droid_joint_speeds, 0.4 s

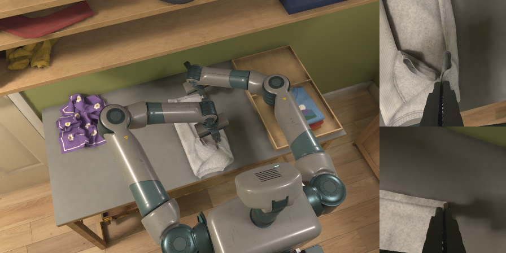R joints 88 10 -99 66 -108 83 -124, 781 -83 837, 25 -22 -94, 2 -97 23, 3. L joints 103 17 -107 115 94 -60 98, 486 -51 902, 0 -23 -97, 2 -97 23, 3. Torso joints 651. Base. Camera -108 260 2191, 47 -15 -87, -31 -95 -1

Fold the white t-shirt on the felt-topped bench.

[-0.01, -0.21, -0.12, -0.15, -0.10, 0.10, 0.04, 1.00, -0.19, 0.44, -0.10, 0.20, -0.25, 0.30, -0.20, 0.97, -0.002, 0.000, 0.000, 0.000]
